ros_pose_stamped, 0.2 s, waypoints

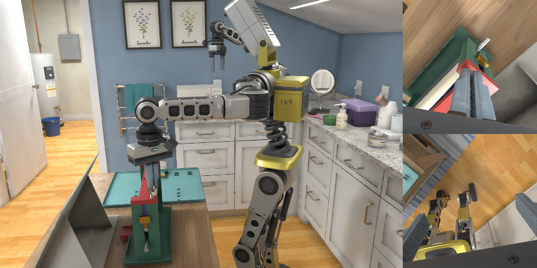R 380 -238 482, 0 0 -100, 0 -100 0, 110. L 147 681 254, 0 0 -100, 45 89 0, 3. Base. Camera -360 1332 635, 45 -84 -28, -88 -47 -2
right_pose: {position: {x: 0.3803, y: -0.2383, z: 0.4817}, orientation: {x: -1.000, y: 0.000, z: 0.000, w: 0.000}}
right_gripper: {position: 0.1100}
left_pose: {position: {x: 0.1467, y: 0.6812, z: 0.2545}, orientation: {x: 0.231, y: 0.973, z: 0.001, w: 0.001}}
left_gripper: {position: 0.0029}
base: {forward: 0.0000, left: 0.0000, turn_left: 0.000}

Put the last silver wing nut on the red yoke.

right_pose: {position: {x: 0.3804, y: -0.2382, z: 0.4818}, orientation: {x: -1.000, y: 0.000, z: 0.000, w: 0.000}}
left_pose: {position: {x: 0.1467, y: 0.6812, z: 0.2455}, orientation: {x: 0.231, y: 0.973, z: 0.001, w: 0.001}}
left_gripper: {position: 0.0000}
